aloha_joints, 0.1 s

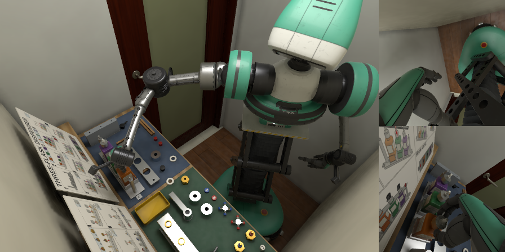R joints 37 83 -46 85 62 -108 138, 319 -614 1002, 0 1 -100, -76 -65 0, 29, tips 13 25 124, 23 71 125, 5 69 125, -10 43 56, -22 42 51. L joints -57 17 9 135 -149 103 -89, 26 209 834, -37 -74 -56, 25 -66 71, 96, tips 15 12 123, 21 -106 124, 4 -106 125, -13 -107 122, -28 -104 102. Torso joints 369. Base. Camera 766 -238 1846, -64 -13 -76, -19 98 0
[-0.991, 0.289, 0.160, 2.363, -2.599, 1.798, -1.547, 1.00, 0.015, 0.012, 0.123, 0.021, -0.106, 0.124, 0.004, -0.106, 0.125, -0.013, -0.107, 0.122, -0.028, -0.104, 0.102, 0.654, 1.448, -0.807, 1.487, 1.075, -1.889, 2.412, 0.31, 0.013, 0.025, 0.124, 0.023, 0.071, 0.125, 0.005, 0.069, 0.125, -0.010, 0.043, 0.056, -0.022, 0.042, 0.051, 0.369, 0.000, 0.000, 0.000]

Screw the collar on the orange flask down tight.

[-0.994, 0.288, 0.161, 2.363, -2.599, 1.795, -1.549, 1.00, 0.015, 0.012, 0.123, 0.021, -0.106, 0.124, 0.004, -0.106, 0.125, -0.013, -0.107, 0.122, -0.028, -0.104, 0.102, 0.593, 1.570, -0.838, 1.641, 1.054, -1.715, 2.254, 0.38, 0.014, 0.021, 0.124, 0.023, 0.073, 0.125, 0.005, 0.072, 0.125, -0.010, 0.042, 0.060, -0.022, 0.041, 0.055, 0.369, 0.000, 0.000, 0.000]
